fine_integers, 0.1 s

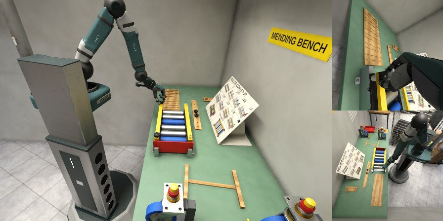R 340 -336 119, -11 -28 -95, 87 -49 4, 11, tips 15 28 124, 17 65 125, 7 43 71. Base. Camera -600 -673 654, 81 26 -52, 32 -95 2
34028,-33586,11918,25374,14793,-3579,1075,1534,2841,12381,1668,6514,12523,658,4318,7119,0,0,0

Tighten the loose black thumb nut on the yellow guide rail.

34090,-33434,11957,25370,14800,-3602,0,1818,5729,11228,2057,3565,11244,658,4320,6815,2,0,4
